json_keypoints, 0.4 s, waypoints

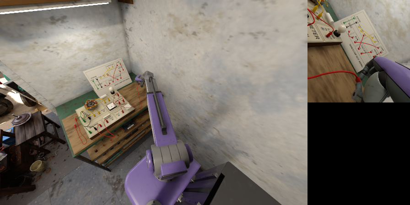R 710 -319 1005, 23 -22 -95, 95 29 16, 0, tips 17 38 103, 19 59 104, 7 32 69, -8 28 64, -17 31 56. Base. Head -42 50. Camera 14 118 1673, 48 -43 -76, -67 -74 0
{"arm": {"points": [682.7, -292.4, 1118.6, 700.5, -322.0, 1003.2, 719.4, -316.3, 1006.4], "thumb": [17.2, 37.6, 103.1], "index": [18.7, 58.7, 104.2], "middle": [6.7, 31.9, 69.3], "ring": [-8.2, 28.4, 64.3], "little": [-16.9, 31.1, 56.2]}, "base": [0.0, 0.0, 0.000], "head": [-0.734, 0.866]}

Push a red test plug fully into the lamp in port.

{"arm": {"points": [699.5, -268.6, 1150.0, 709.1, -273.1, 1030.1, 728.6, -275.9, 1033.4], "thumb": [18.2, 50.7, 96.1], "index": [20.9, 46.8, 96.2], "middle": [6.6, 31.7, 69.9], "ring": [-8.6, 28.5, 62.8], "little": [-16.2, 31.1, 57.5]}, "base": [0.0, -0.2, 0.000]}
